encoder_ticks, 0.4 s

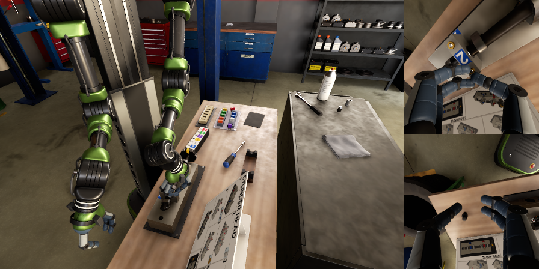R joints 24 -3 99 -27 -66 -135, 442 -432 942, 0 1 -100, -43 90 1, 35, tips 0 -27 146, 12 25 147, -12 25 147. L joints -47 30 52 -24 -99 -55, 463 -157 919, -4 -18 -98, 20 96 -19, 0, tips 0 7 129, 12 -10 132, -12 -1 127. Torso joints 804. Base. Camera 907 -402 1599, -59 52 -62, 68 73 -2
2322,2011,3175,1741,1297,515,35,0,-27,146,12,25,147,-12,25,147,1512,2387,2638,1777,923,1420,0,0,7,129,12,-10,132,-12,-1,127,804,0,0,2048

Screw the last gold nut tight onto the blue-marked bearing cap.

2323,2010,3177,1741,1297,514,35,0,-27,146,12,25,147,-12,25,147,1497,2316,2751,1722,1194,834,0,0,-6,120,12,6,120,-12,4,124,804,0,0,2048
